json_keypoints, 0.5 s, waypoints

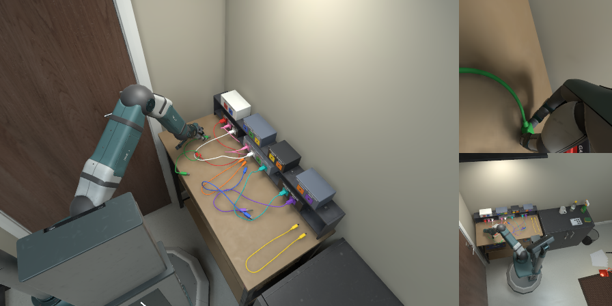R 414 -529 14, -16 -60 -78, 97 -26 0, 4, tips 15 33 124, 16 59 126, 7 44 71. Base. Camera -439 -143 977, 55 -35 -76, -51 -86 3
{"arm": {"points": [433.3, -457.5, 108.2, 402.3, -526.2, 14.1, 425.1, -532.3, 14.0], "thumb": [15.2, 32.8, 124.0], "index": [15.7, 58.6, 125.6], "middle": [6.5, 44.1, 70.6]}, "base": [0.0, 0.0, 0.000]}

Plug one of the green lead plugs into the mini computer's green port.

{"arm": {"points": [442.2, -450.4, 99.6, 416.2, -529.1, 12.3, 435.8, -533.0, 12.3], "thumb": [15.3, 36.1, 123.4], "index": [15.7, 54.6, 124.5], "middle": [6.6, 44.2, 66.5]}, "base": [0.9, 0.0, 0.000]}
